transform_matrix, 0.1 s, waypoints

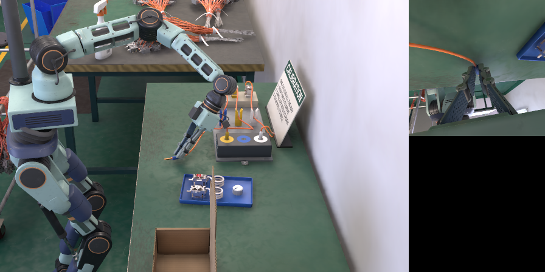R 434 -210 837, -57 -8 -82, 14 -99 0, 10. Base. Camera 90 -1841 1887, 22 83 -51, 97 -24 2
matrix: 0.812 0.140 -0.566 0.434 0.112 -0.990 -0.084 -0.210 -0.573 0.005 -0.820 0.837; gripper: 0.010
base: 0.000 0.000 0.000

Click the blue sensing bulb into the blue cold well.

matrix: 0.743 0.334 -0.580 0.446 0.253 -0.942 -0.218 -0.194 -0.620 0.015 -0.785 0.892; gripper: 0.000
